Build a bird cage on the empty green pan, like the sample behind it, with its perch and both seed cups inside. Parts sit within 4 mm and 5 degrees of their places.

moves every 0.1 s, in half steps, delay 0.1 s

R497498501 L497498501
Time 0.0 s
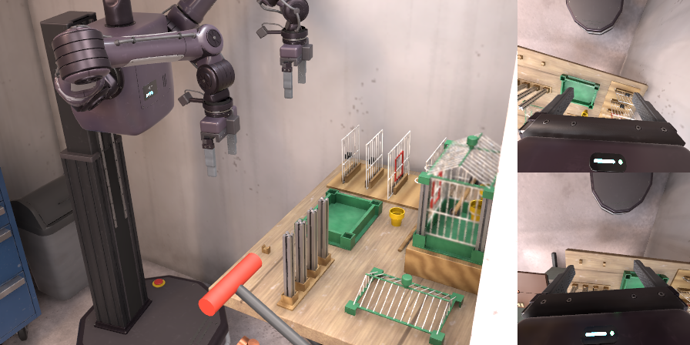C528 R471659566500600500534500594110e412577523 L518637629500600500534500594110e480559695

R497496501 L497496501
R499488502e504490501 L497490501e501492496
R499478502e506480502 L499480504e503482497
R497470503e506470502 L499470504e503472497
R497462503e504464501 L497462501e502464494
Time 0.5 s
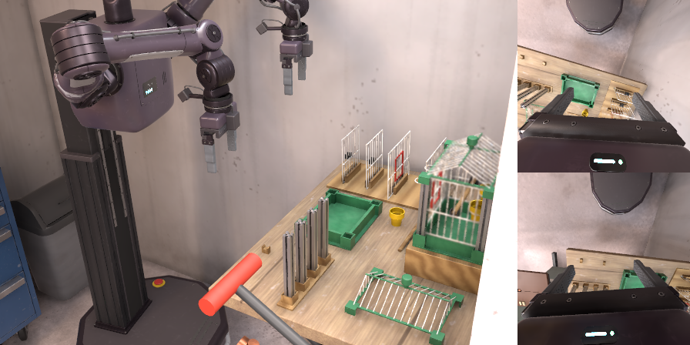C528 R471655566500600500534500594110e412574523 L518634629500600500534500594110e480557695

R499454502e504458501 L497454501e500460494
R499450502e503456503 L497450501e500458494
R497452501e503458503 L497452501e500458494
R497456501e504460501 L497458501e502462494
R497460501e504460501 L499460502e504462495
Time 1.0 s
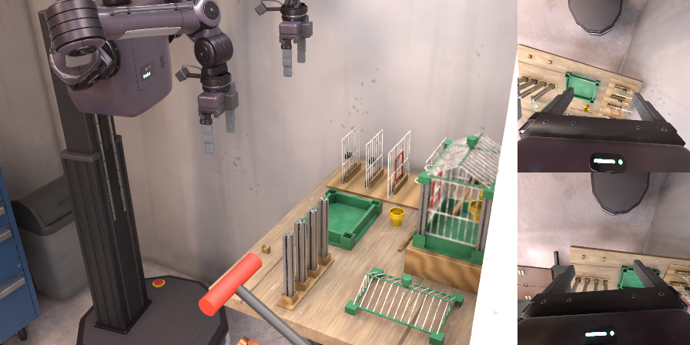C528 R471643566500600500534500594110e412563523 L518621629500600500534500594110e480545695

R499460502e506460502 L499458504e504462495
R499458502e504460501 L499458504e501460496
R497458501e504460501 L497460501e502462494
R497458501e504460501 L497458501e502462494
R497460503e506462502 L497460501e504462495
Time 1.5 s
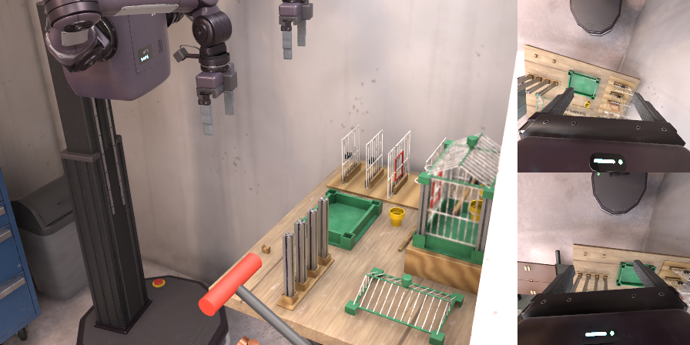C528 R471632566500600500534500594110e412552523 L518610629500600500534500594110e480534695

R497458503e506460502 L497460503e502460494
R497456501e504458501 L497458503e502460494
R497460501e504460501 L497458501e504462495
R499460502e506460502 L497460501e504462495
R499460502e506460502 L499460504e502462494
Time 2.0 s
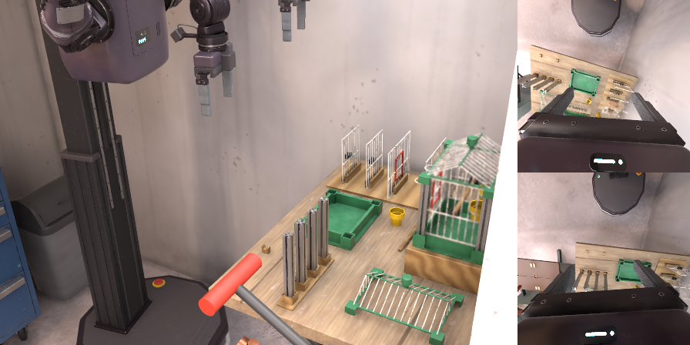C528 R471620566500600500534500594110e412540523 L518598629500600500534500594110e480522695

R497460501e504460501 L499460504e502462494
R497458503e504460501 L497458501e502462494
R497456503e504460501 L497458501e502462494
R497458501e506460502 L497460503e502462494
R497460501e506460502 L497460503e502462494
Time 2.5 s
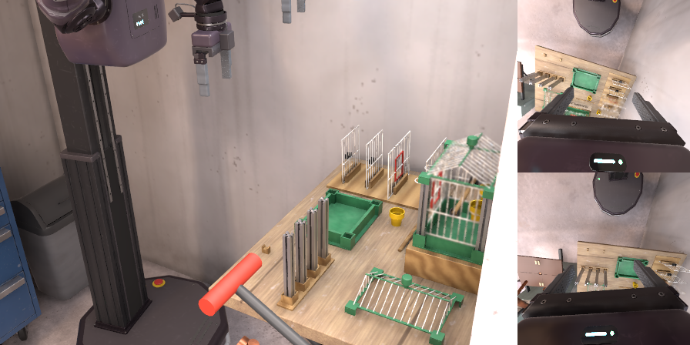C528 R471609566500600500534500594110e412529523 L518587629500600500534500594110e480511695

R499462502e506460502 L497460501e504462495
R499464502e506462500 L497464501e506464495
R497472503e508466500 L497472503e508466496
R497480503e506476500 L497482503e506478495
hold
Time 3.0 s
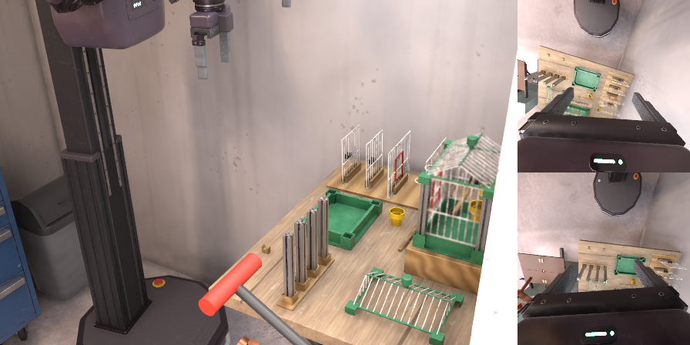C528 R471600566500600500534500594110e412518523 L518578629500600500534500594110e480501695

hold
L499496502
hold
hold
hold
B504496494
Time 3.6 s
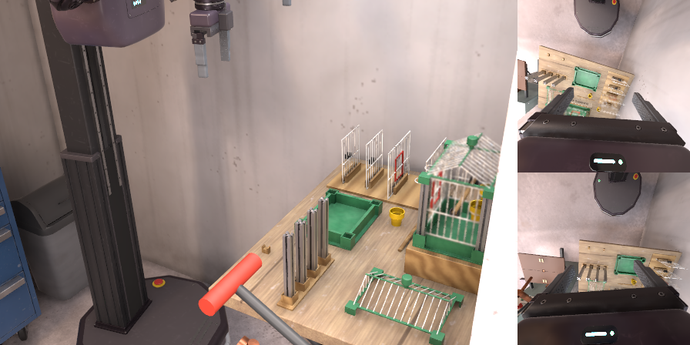C528 R471599566500600500534500594110e412517523 L518578629500600500534500594110e480500695

B512487482
B521476467
B528467455
B534460445
B537456440
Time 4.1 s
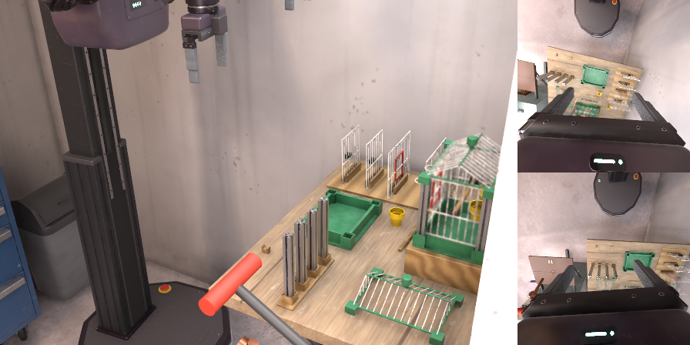C528 R468599549500600499543501590110e405517510 L521578609500600499543501590110e489500674

B538454438
L490494512 B536456441
B532462447
B526469456
B519478469
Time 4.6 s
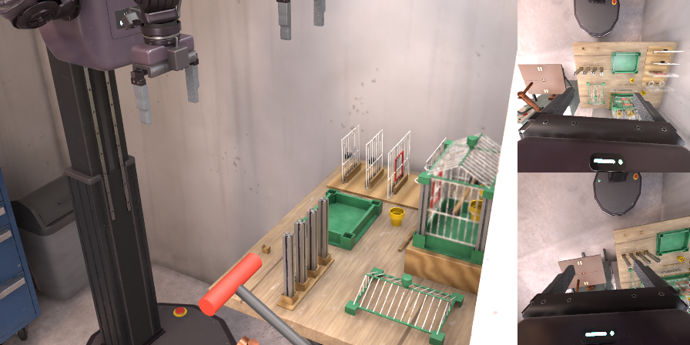C528 R453600501500600501562500578110e383517480 L517578547500600501562499578110e503499623

B510489484
hold
hold
hold
hold
